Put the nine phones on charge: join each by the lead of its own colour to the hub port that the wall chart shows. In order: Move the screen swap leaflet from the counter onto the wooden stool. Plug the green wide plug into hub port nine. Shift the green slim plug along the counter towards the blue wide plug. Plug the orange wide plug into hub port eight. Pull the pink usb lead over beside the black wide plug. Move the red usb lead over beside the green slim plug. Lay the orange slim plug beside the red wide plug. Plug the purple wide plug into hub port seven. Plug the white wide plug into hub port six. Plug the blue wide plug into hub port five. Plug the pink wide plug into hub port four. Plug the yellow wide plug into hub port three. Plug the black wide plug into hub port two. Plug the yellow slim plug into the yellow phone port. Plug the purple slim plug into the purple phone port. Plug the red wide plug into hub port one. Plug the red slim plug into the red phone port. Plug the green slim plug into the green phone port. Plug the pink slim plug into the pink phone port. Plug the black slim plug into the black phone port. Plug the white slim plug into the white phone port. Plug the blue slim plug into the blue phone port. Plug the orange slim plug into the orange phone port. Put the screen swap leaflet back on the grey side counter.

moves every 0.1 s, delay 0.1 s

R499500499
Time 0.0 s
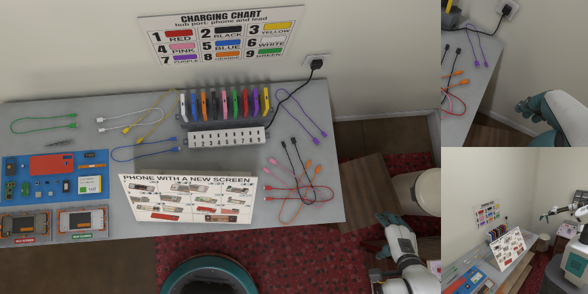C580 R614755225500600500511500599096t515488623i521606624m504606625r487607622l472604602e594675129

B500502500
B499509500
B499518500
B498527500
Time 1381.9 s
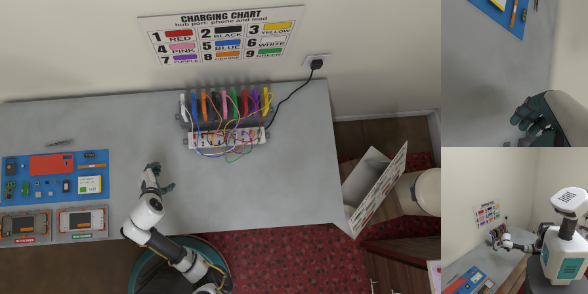C580 R450785271549582529422526557057t515511624i521583625m504583625r488584622l473585609e493770189

hold
hold
B499498497
B497492489
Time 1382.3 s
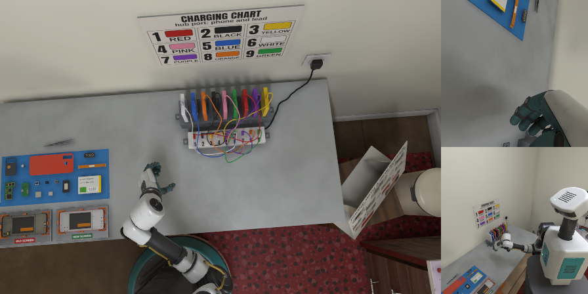C580 R450785271549582529422526557057t515511624i521583625m504583625r488584622l473585609e493770189

B494485480
B491479471
B488474463
B485469455
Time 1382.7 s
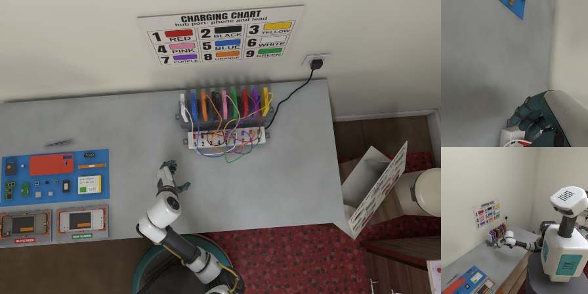C580 R467785272551582526426526562057t515511624i521583625m504583625r488584622l473586609e503769187

B482463450
B481460446
B482461444
B482462443
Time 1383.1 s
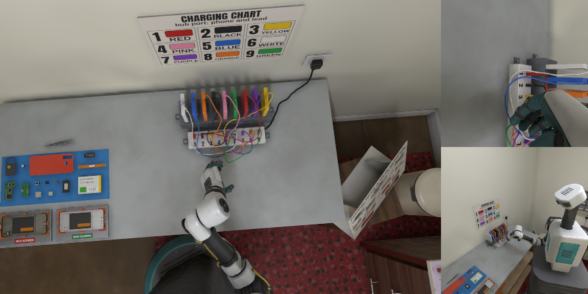C580 R506785269554582518437526573057t515511624i521583625m504583625r488584622l473586609e522771181

B482463445
B483465448
B485468453
B487472459
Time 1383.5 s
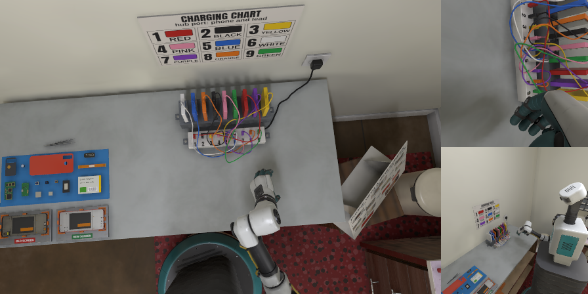C580 R544785260556582508449526582057t515511624i521583625m504583625r488584622l473586609e546771170

B489477467
B492482475
B496489484
B499495493
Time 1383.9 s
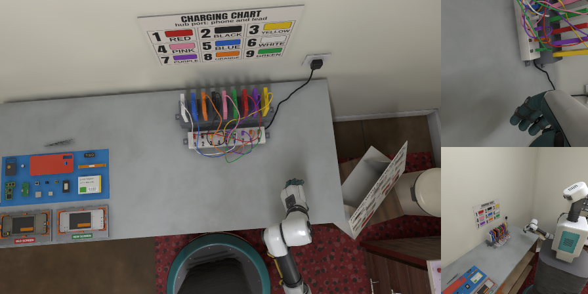C580 R566785252557582503458526587057t515511624i521583625m504583625r488584622l473586609e561771161

B500495493
B501487483
B502477469
B502468458
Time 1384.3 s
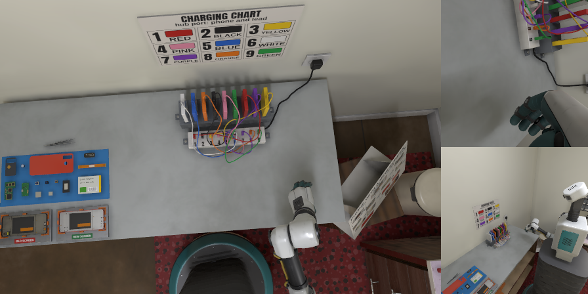C580 R573785250557582501461526588057t515511624i521583625m504583625r488584622l473586609e564771160

B502461449
B501456441
B501453437
B502452435
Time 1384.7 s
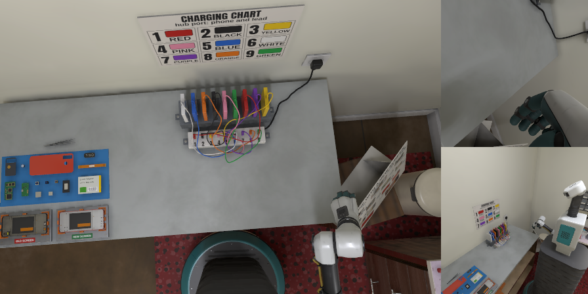C580 R608785239556582491476526593057t515511624i521583625m504583625r488584622l473586609e583771152

B502452435
B501454438
B501458444
B502465453
